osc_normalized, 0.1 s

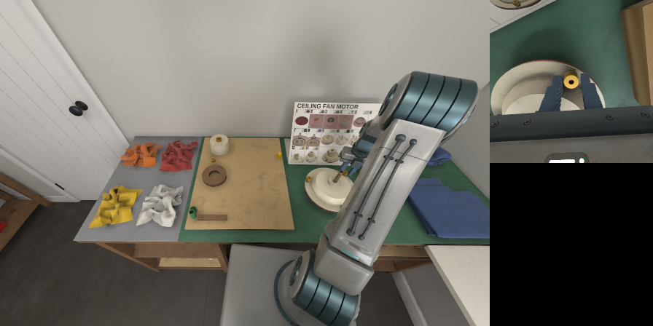R 519 -232 88, 0 0 -100, -23 -97 0, 26. Base. Camera 0 158 717, 64 7 -77, 10 -99 0

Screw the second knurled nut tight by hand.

[0.000, 0.000, 0.000, -0.001, 0.000, 0.011, 1.00, 0.000, 0.000, 0.000]
